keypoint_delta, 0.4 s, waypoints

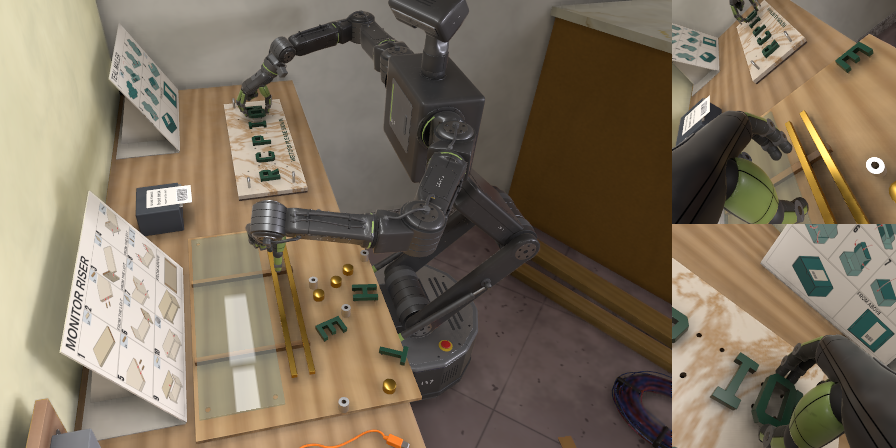R -255 934 1675, 1 100 0, -98 1 -22, 52, tips 15 12 125, 24 79 125, 6 79 125, -10 43 56, -22 42 51. L -123 872 909, 1 100 1, 23 1 -97, 50, tips 15 -14 124, 24 -79 125, 7 -79 125, -10 -40 66, -21 -39 60. Base. Camera 984, 1 65 76, 100 -1 0

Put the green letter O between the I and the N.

R497505502484501492513499499t502530494i498485498m500486497r500500500l500500500 L500500500499500505501500496t500500500i499499500m500500500r500500500l500500500 B500500500
